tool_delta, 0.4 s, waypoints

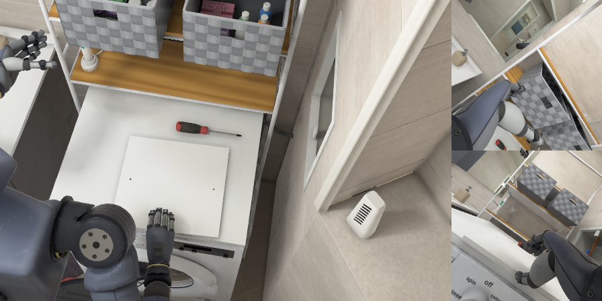R -123 1405 540, -2 64 76, -1 -77 64, 49, tips 15 14 124, 21 78 125, 4 78 125, -12 79 122, -27 81 109. L -358 932 771, 91 4 42, 42 -20 -89, 96, tips 15 12 123, 21 -106 124, 4 -106 125, -13 -107 122, -28 -104 102. Camera 1442, 5 87 49, 100 -6 0

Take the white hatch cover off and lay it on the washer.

R500499500500500500497t499503500i500500500r500500500l500500500 L500500500500500500500
